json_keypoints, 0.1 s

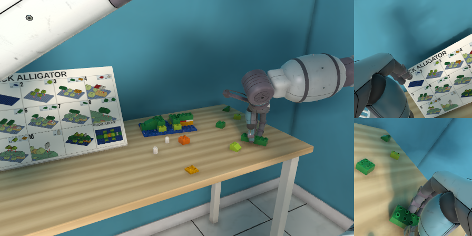R 469 -278 770, 2 -3 -100, 45 -89 3, 26, tips 21 35 153, 30 81 154, 6 82 154. L 637 451 1132, 0 0 -100, -100 0 0, 119, tips 21 14 152, 30 -130 154, 6 -130 154. Base. Camera -151 461 1199, 78 -50 -37, -53 -85 1
{"right": {"points": [466.9, -274.1, 889.7, 458.5, -257.1, 769.0, 479.2, -298.1, 770.6], "thumb": [21.5, 35.4, 152.5], "index": [30.1, 81.3, 154.2], "middle": [5.8, 82.2, 153.7]}, "left": {"points": [636.8, 450.7, 1252.4, 567.3, 450.6, 1132.4, 706.3, 450.7, 1132.4], "thumb": [21.4, 13.5, 151.9], "index": [29.9, -129.6, 153.6], "middle": [5.8, -130.1, 154.5]}, "base": [0.0, 0.0, 0.000]}

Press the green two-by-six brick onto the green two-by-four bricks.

{"right": {"points": [475.9, -267.9, 917.7, 470.6, -257.9, 797.3, 485.3, -284.7, 798.3], "thumb": [24.5, 63.0, 143.7], "index": [29.2, 62.4, 148.1], "middle": [5.9, 71.3, 150.7]}, "left": {"points": [636.6, 450.8, 1252.7, 567.2, 450.7, 1132.7, 706.2, 450.7, 1132.8]}, "base": [0.1, -0.1, 0.000]}
